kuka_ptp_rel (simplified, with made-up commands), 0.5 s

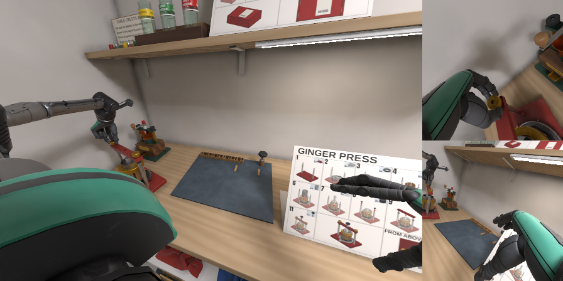R joints 65 65 -61 131 106 -29 -3, 374 0 272, -4 64 -77, 49 68 54, 96, tips 15 -12 123, 21 106 124, 4 106 125, -13 107 122, -28 104 102. L joints 52 120 -66 77 76 -70 77, 162 823 224, 0 0 -100, 32 -95 0, 20, tips 18 -30 124, 23 -66 125, 5 -66 125, -10 -40 62, -21 -40 56. Torso joints 295. Base. Head 46 26. Camera 98 66 527, 59 64 -48, 71 -70 -5

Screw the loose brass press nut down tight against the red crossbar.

R: PTP_REL {A1 -0.02, A2 0.05, A3 0.03, A4 0.02, A5 0.06, A6 0.01, A7 -0.05}
L: PTP_REL {A1 20.87, A2 3.84, A3 -10.90, A4 -4.49, A5 23.42, A6 15.47, A7 -70.07}
L: GRIP(5.4)
L: SET_thumb({thumb_x -2.9, thumb_y 7.7, thumb_z 3.3})
L: SET_index({index_x 0.8, index_y -3.0, index_z 1.5})
L: SET_middle({middle_x 0.4, middle_y -2.8, middle_z 0.7})
L: SET_ring({ring_x 0.1, ring_y -0.4, ring_z -2.8})
L: SET_little({little_x -0.7, little_y -1.5, little_z -4.0})
